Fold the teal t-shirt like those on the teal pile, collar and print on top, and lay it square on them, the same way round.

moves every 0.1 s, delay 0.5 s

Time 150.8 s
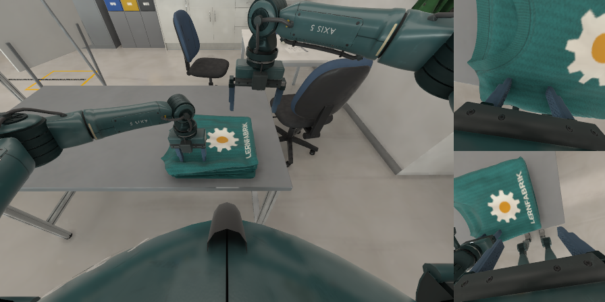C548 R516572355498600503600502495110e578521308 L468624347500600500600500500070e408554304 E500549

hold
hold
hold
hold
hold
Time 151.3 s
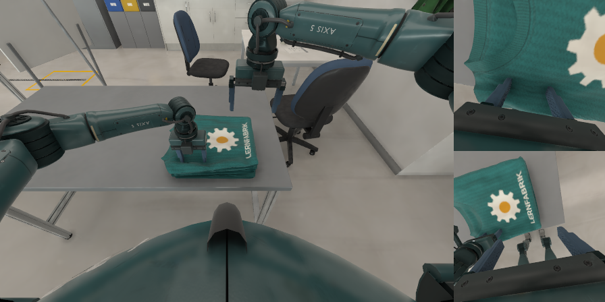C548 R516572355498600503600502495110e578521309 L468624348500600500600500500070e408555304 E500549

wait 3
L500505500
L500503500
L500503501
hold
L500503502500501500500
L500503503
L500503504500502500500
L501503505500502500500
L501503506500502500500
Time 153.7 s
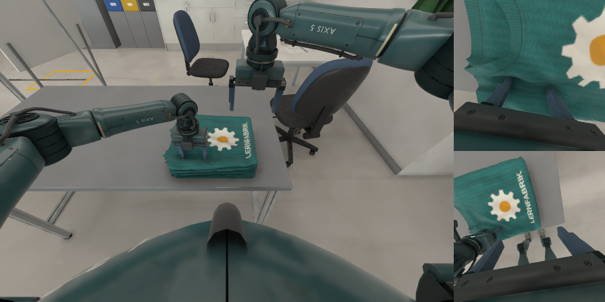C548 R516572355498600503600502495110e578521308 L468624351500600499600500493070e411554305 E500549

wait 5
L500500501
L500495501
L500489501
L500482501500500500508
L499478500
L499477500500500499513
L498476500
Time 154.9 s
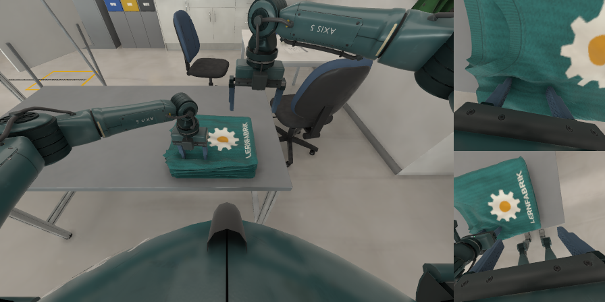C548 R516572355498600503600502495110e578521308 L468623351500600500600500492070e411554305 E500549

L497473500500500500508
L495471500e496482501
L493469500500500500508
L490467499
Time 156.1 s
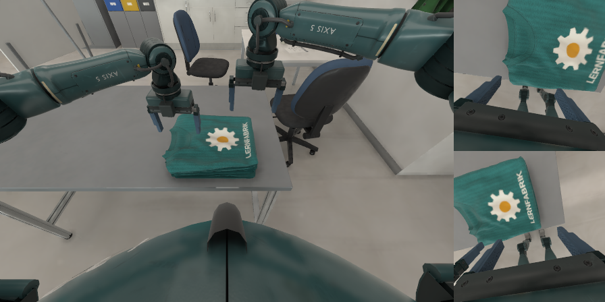C548 R516572355498600503600502495110e578521308 L459588351500600500600500492110e401537302 E500549

L474486498
L477489499
L480493499
L488496499
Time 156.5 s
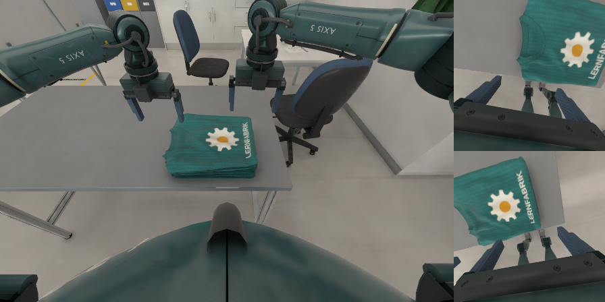C548 R516572355498600503600502495110e578521308 L447578350500600500600500493110e394533297 E500549

hold
L500500500
hold
hold
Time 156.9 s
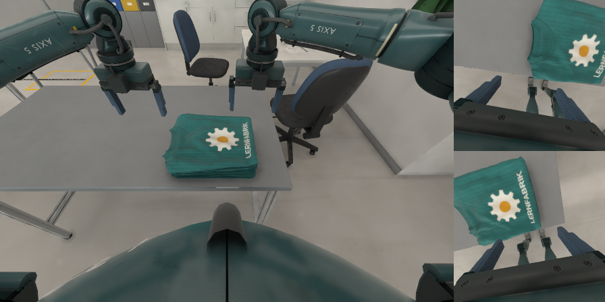C548 R516572355498600503600502495110e578521308 L437573349500600500600500493110e389531293 E500549

hold
hold
hold
hold
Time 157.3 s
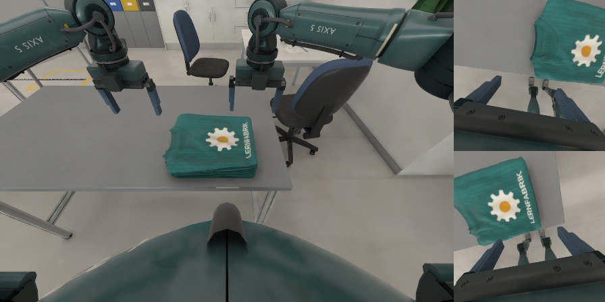C548 R516572355498600503600502495110e578521308 L436572349500600500600500493110e389531292 E500549

hold
hold
hold
hold
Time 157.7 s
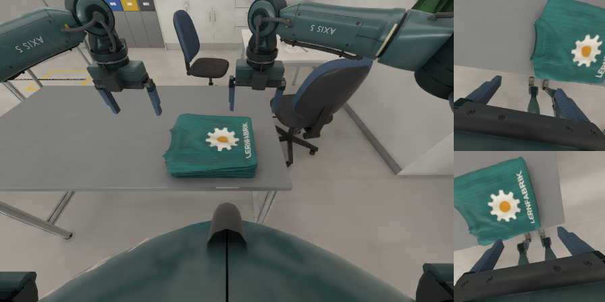C548 R516572355498600503600502495110e578521308 L436572349500600500600500493110e389531293 E500549

hold
hold
hold
hold
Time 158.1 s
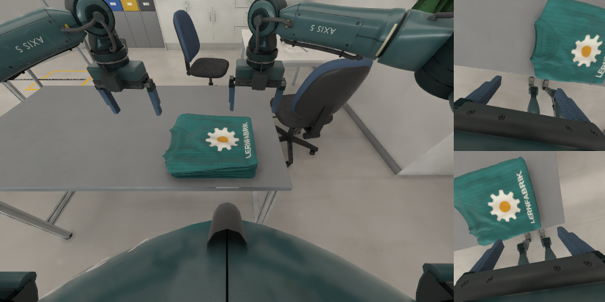C548 R516572355498600503600502495110e578521308 L436573349500600500600500493110e389531293 E500549

done
